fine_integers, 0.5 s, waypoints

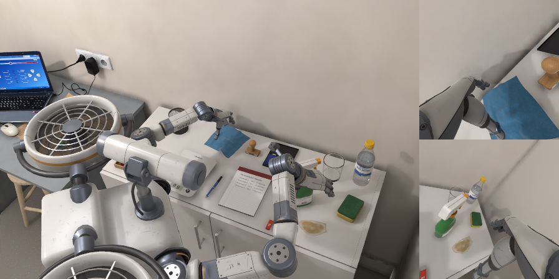R 531 9 232, 0 0 -100, 100 0 0, 96, tips 15 -12 123, 21 106 124, 4 106 125, -13 107 122, -28 104 102. L 416 577 61, 2 7 -100, -82 -57 -5, 96, tips 15 12 123, 24 -106 124, 6 -106 125, -10 -40 66, -21 -39 60. Camera 95 -703 1303, 14 70 -70, 95 -29 -10
53118,871,23247,-22206,-22222,-7,9600,1492,-1201,12307,2112,10563,12425,393,10631,12533,-1256,10666,12163,-2816,10434,10224,41620,57709,6074,-27262,14197,208,9600,1490,1185,12280,2379,-10583,12427,616,-10637,12481,-974,-4000,6613,-2091,-3885,5969

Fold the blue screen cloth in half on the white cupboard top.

53126,867,23230,-22208,-22221,-15,9600,1492,-1200,12307,2112,10562,12425,393,10631,12533,-1256,10666,12164,-2816,10434,10224,41986,56630,4236,-27058,15517,141,9600,1467,1221,12323,2375,-10600,12423,621,-10618,12484,-980,-4004,6531,-2065,-3887,5982
